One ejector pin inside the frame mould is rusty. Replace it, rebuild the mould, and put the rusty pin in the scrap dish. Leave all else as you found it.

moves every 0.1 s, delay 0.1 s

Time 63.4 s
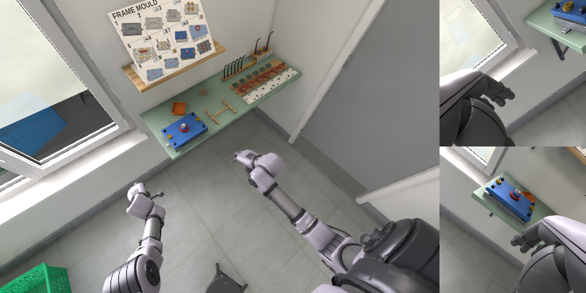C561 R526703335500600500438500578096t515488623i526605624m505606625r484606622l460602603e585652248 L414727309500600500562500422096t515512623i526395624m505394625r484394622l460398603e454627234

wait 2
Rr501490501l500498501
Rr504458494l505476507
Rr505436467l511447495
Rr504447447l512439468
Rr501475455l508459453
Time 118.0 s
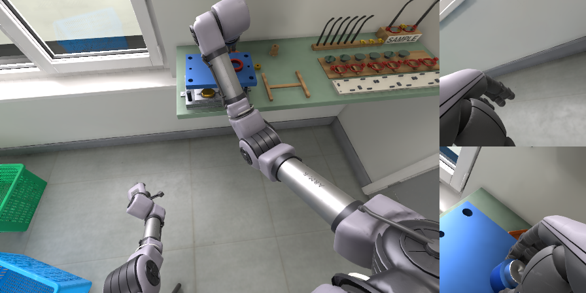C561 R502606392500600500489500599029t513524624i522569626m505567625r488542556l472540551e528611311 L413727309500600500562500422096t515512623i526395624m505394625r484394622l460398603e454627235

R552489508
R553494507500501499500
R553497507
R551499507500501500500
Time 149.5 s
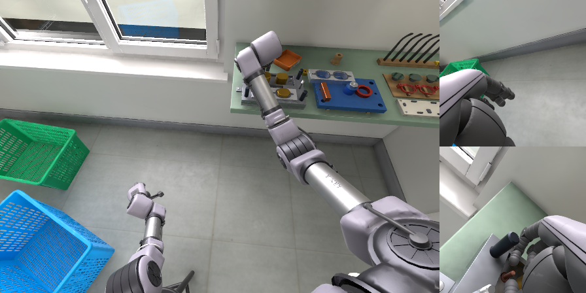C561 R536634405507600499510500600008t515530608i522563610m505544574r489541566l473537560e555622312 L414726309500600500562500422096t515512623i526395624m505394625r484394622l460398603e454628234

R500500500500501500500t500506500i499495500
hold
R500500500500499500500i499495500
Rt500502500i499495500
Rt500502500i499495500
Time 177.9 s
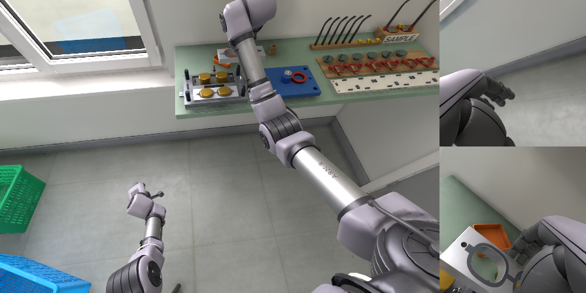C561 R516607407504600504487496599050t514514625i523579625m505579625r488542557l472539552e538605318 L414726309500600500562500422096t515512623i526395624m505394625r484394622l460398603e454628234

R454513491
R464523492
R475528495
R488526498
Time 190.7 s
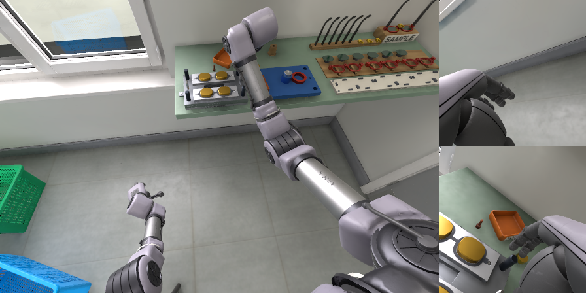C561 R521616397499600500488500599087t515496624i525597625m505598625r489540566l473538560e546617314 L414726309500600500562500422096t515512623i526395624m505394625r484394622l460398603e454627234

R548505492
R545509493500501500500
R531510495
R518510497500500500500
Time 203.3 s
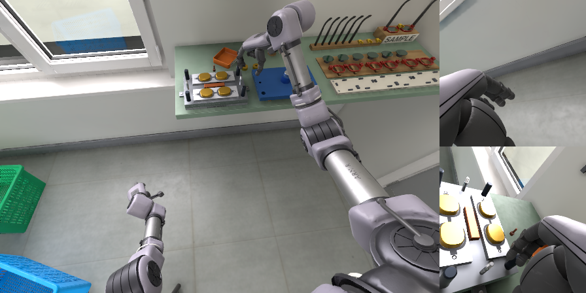C561 R529616397500600501424499564049t515515624i523578625m505578625r489540566l473538559e570611319 L414726309500600500562500422096t515512623i526395624m505394625r484394622l460398603e454627234

R530500503500517500500i500502500m500502500r500500501l500500501
R531500503500518500500i500501500m500501500
R530500503500518500500r500499500
R530501503500518500500
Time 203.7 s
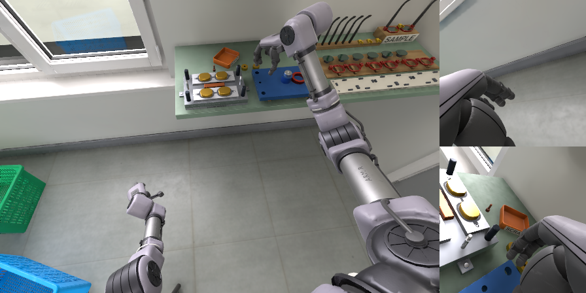C561 R543616399500600501444499583050t515514625i523579625m505579625r489540567l473538560e583611316 L414726309500600500562500422096t515512623i526395624m505394625r484394622l460398603e454627234

R530502503500517500500
R530503503500517500500
R530503503500518500500
R528505503500517500500
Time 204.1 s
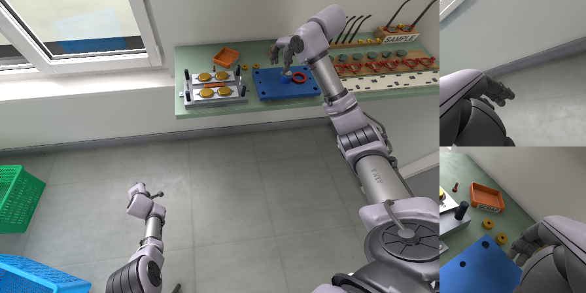C561 R556617400500600501469499595050t515514625i523579625m505579625r489540566l473538560e594610313 L414726309500600500562500422096t515512623i526395624m505394625r484394622l460398603e454627234

R523506503500514500500
R517507502500509500500
R510506501500505500500
hold
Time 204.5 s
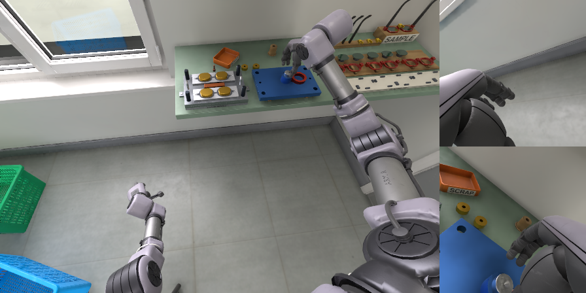C561 R565619401499600501487499599050t515514625i523579625m505579625r489540566l473538560e601608310 L414726309500600500562500422096t515512623i526395624m505394625r484394622l460398603e454628234

hold
hold
R500507500
R500513499500501500500
R500516499
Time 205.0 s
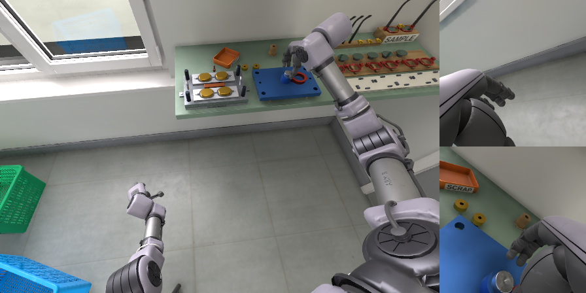C561 R566622401499600501488499599050t515514625i523579625m505579625r489540566l473538560e603608310 L414726309500600500562500422096t515512623i526395624m505394625r484394622l460398603e454628234

R499516499
R499515499500500499500
R500510500
R500506500
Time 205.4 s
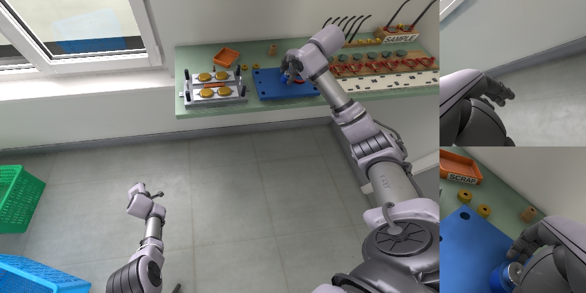C561 R566628401500600501488499599050t515514625i523579625m505579625r489540566l473538560e603611308 L414726309500600500562500422096t515512623i526395624m505394625r484394622l460398603e454628234

hold
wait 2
R500499500t500504500i500497500m500497500
R500498501500500501500t500507500i499493500m500493500
Rt500510500i499490500m500490500
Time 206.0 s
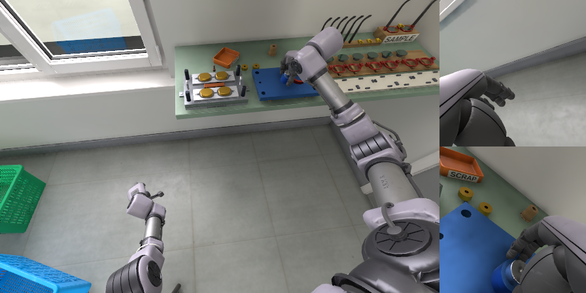C561 R566629401500600501488499599049t515515625i523579625m505579625r489540566l473538560e603611307 L414726309500600500562500422096t515512623i526395624m505394625r484394622l460398603e454628234

Rt500511500i499489500m500489500
Rt500499500i499489500m500489500
Rt500505499i500499500m500500499l500500499
Rt502523493i499492497m500493496r500501498l500500498
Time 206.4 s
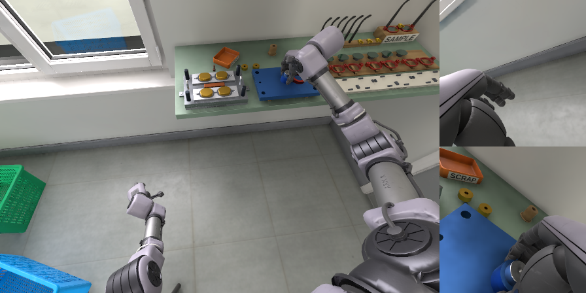C561 R566629401499600501488499599034t515520625i522569626m505568626r489540566l473538560e603611308 L414727309500600500562500422096t515512623i526395624m505394625r484394622l460398603e454628234

Rt504542484i499485494m500486493r500500497l500500497
Rt505549478i498479492m500481492
Rt505545479m500481491r500500497l500500497
Rt505547478i498476491m500478490r500500497
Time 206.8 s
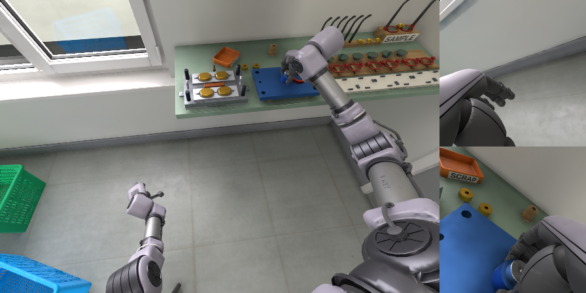C561 R566629401499600501488499599030t516523624i522568625m505568624r489540564l473538557e603611308 L414727309500600500562500422096t515512623i526395624m505394625r484394622l460398603e454628234

R501499501l500500498
Rm500478491r500500497l500500498
hold
Rr500501497l500501498
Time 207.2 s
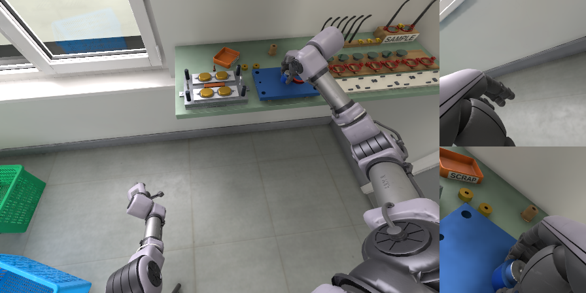C561 R566629400499600501489499599030t516523624i522568625m505568624r489540561l473538555e603611307 L413726309500600500562500422096t515512623i526395624m505394625r484394622l460398603e454628234

R501494501
R500488501
R497477501t504546478m500477490r500501498l500501498
R491464502
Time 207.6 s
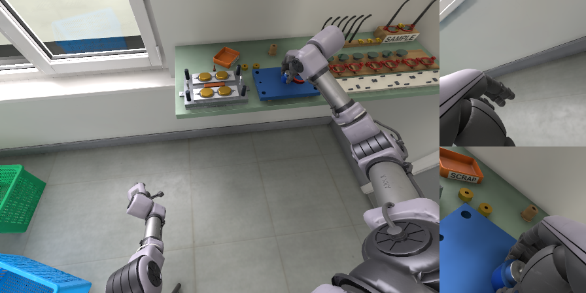C561 R566628400500600500489500599030t515524624i522568625m505568625r488541558l473538553e603611308 L413726309500600500562500422096t515512623i526395624m505394625r484394622l460398603e454627234

R478452502
R464453500500501500500r500501499l500501499
R453463497
R447473495500501499500
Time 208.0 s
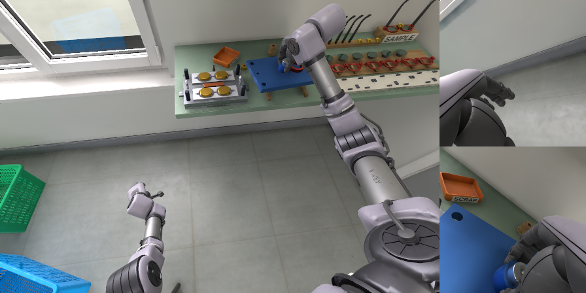C561 R557613400499600500489499599029t511525624i522567625m505570626r488542556l472539551e589611314 L414727309500600500562500422096t515512623i526395624m505394625r484394622l460398603e454627234

R445478495
R446481495
R446485496500501499500
R446488496
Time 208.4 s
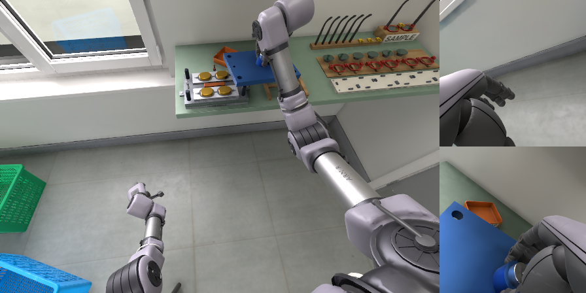C561 R534606397500600500490500600029t511525624i522567625m505570626r488543556l472540551e559613318 L413727309500600500562500422096t515512623i526395624m505394625r484394622l460398603e455627234

R444491495
R446494495500501500500
R449497496
R454500497501501499500
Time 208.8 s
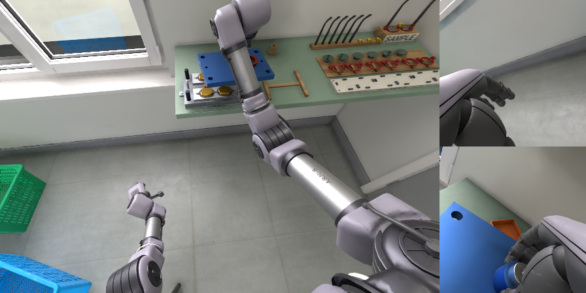C561 R510605394501600499492501600029t511525624i522567625m505570626r488543556l472540551e534610314 L413727309500600500562500422096t515512623i526395624m505394625r484394622l460398603e454627234

R467504498
R481505500
R494501501
R499496502
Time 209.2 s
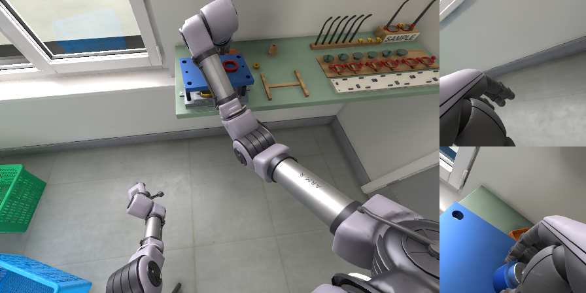C561 R495609392501600499493501600029t511525624i522567625m505570626r488543555l472540551e523609310 L413726309500600500562500422096t515512623i526395624m505394625r484394622l460398603e455627234

R501493503500500500500
hold
hold
R499494502501501499500
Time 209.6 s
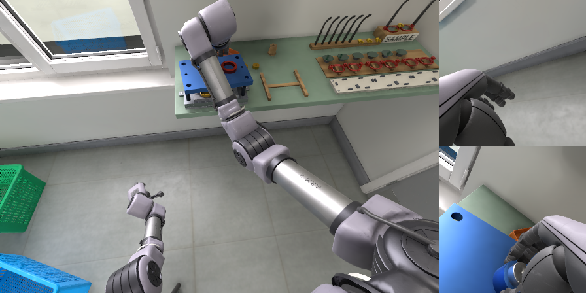C561 R495610392501600499493501600029t511525624i522567625m505570626r488543555l472540551e523609309 L414727309500600500562500422096t515512623i526395624m505394625r484394622l460398603e454627234

R499495502501503499500
R499495502501503499500
R499495502501503498500
R499495502501503498500
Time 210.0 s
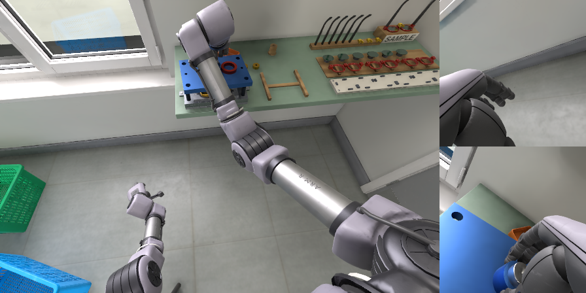C561 R494611392502600500496500600029t511525624i522567625m505570626r488543555l472540551e522609309 L414727309500600500562500422096t515512623i526395624m505394625r484394622l460398603e454627234

R498495502501503499500
R498495502501503498500
R499495502502503498500
R499495502502503498500
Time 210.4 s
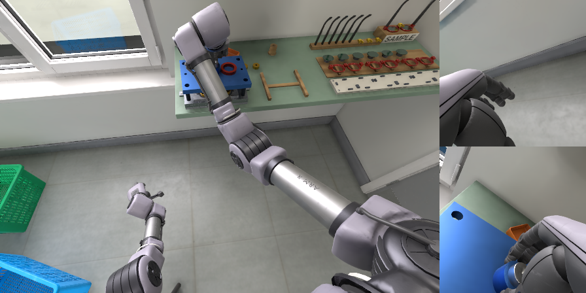C561 R494611392505600501501499600029t511525624i522567625m505570626r488543555l472540551e520609308 L414727309500600500562500422096t515512623i526395624m505394625r484394622l460398603e454627234

R499495502
R499496502500501499500
R499498502
R499499502
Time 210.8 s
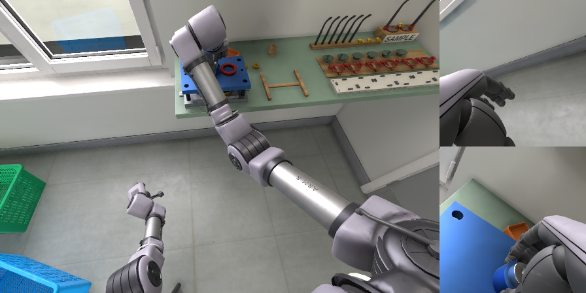C561 R494612392507600502504498600029t511525624i522567625m505570626r488543555l472540551e519609307 L414727309500600500562500422096t515512623i526395624m505394625r484394622l460398603e454627234

R500500502
R500499502
R500499502
R499499502
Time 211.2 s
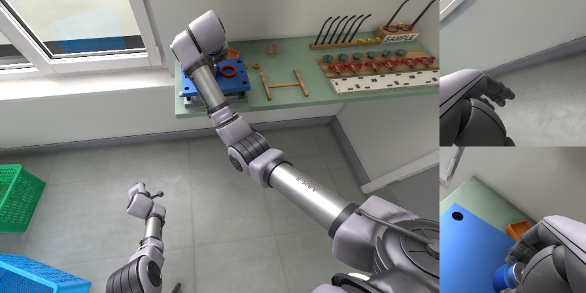C561 R494615392507600502504498600029t511525624i522567625m505570626r488543555l472540551e520611306 L414727309500600500562500422096t515512623i526395624m505394625r484394622l460398603e454627234

R499499502
R500499502
R500499502
R500499502
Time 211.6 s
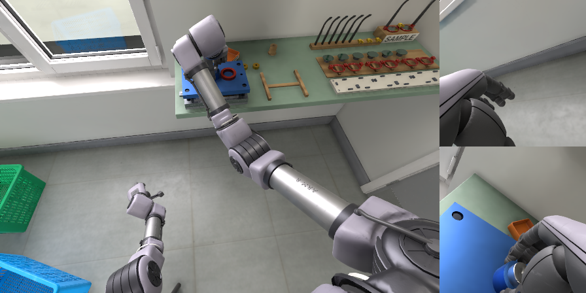C561 R494618392507600502504498600029t511525624i522567625m505570626r488543555l472540551e520612306 L414727309500600500562500422096t515512623i526395624m505394625r484394622l460398603e454627234

R499499502
R499499502
R500499502
R500498502
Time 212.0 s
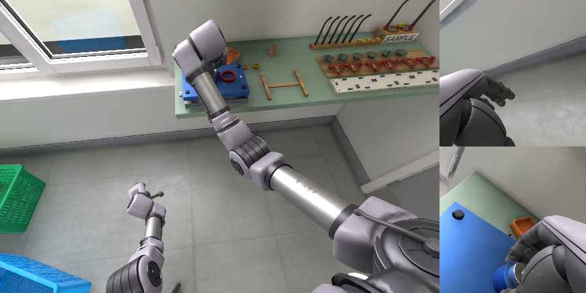C561 R494620392507600502504498600029t511525624i522567625m505570626r488543555l472540551e521614305 L414727309500600500562500422096t515512623i526395624m505394625r484394622l460398603e454627234

R500498502
R499499502
hold
R500494502
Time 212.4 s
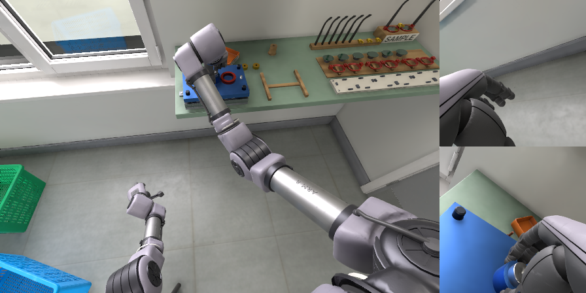C561 R494622392507600502504498600029t511524624i522567625m505570626r488543556l472540551e521615305 L414727309500600500562500422096t515512623i526395624m505394625r484394622l460398603e454627234

hold
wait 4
R500494502501501500500t508542482i498479493m500478490
R500499502t503520494i499490497m500490496
R500499502500500500500t500499500i500501500m500499500
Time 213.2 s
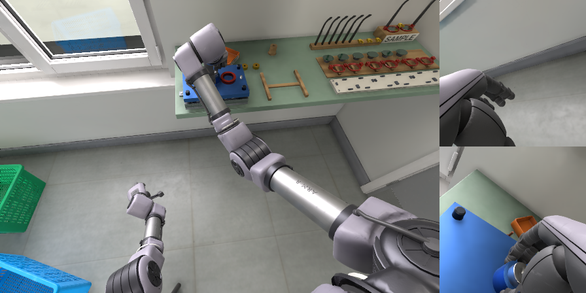C561 R494622392507600502504497600029t511524624i522567625m505570626r488543555l472540551e521614305 L414727309500600500562500422096t515512623i526395624m505394625r484394622l460398603e454627234

Rm500501500
Ri500501500m500501500
R500499500t500502500i500501500m500502500
R500493499t500501499i500502500m500503500
